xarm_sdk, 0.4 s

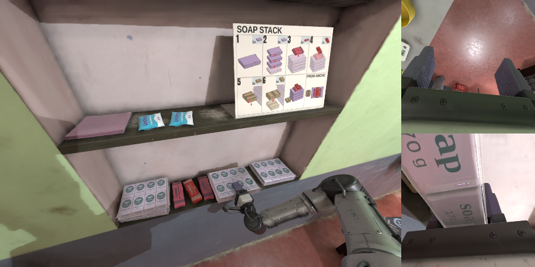R 421 -484 97, 89 -46 -2, 2 -2 100, 40. L 485 389 409, 0 0 -100, 0 -100 0, 94. Head -42 33. Camera 225 -60 715, 62 -57 -55, -67 -74 0
right.set_servo_cartesian([421.1, -483.5, 96.5, 91.3, -0.3, 62.7])
right.set_gripper_position(361)
left.set_servo_cartesian([484.8, 388.6, 409.2, 180.0, 0.0, 0.0])
left.set_gripper_position(850)
head.move(-42.4, 33.0)

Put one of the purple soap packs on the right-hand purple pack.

right.set_servo_cartesian([364.4, -595.9, 90.8, 90.4, 0.0, 61.7])
right.set_gripper_position(237)
left.set_servo_cartesian([485.4, 387.6, 409.0, 180.0, 0.0, 0.0])
